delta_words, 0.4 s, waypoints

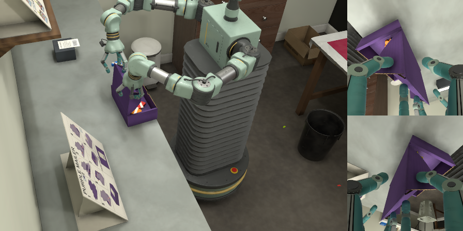R -204 1209 1474, 12 93 -35, 94 1 34, 64, tips 0 -43 146, 33 12 145, -35 22 146. L -131 1208 1317, -19 93 31, -86 0 -50, 62, tips 0 43 146, 33 -13 145, -32 -22 146. Base. Camera 2269, 4 72 70, 100 -6 0

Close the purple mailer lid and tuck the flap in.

R right 26 down 11 away 5 tipnear 1 ccw 5 tipleft 2 close 15t500500500i493503500m500498500 L right 21 down 11 away 14 cw 6 tipleft 3 close 3t500500500i495498500m500503500 B500500500
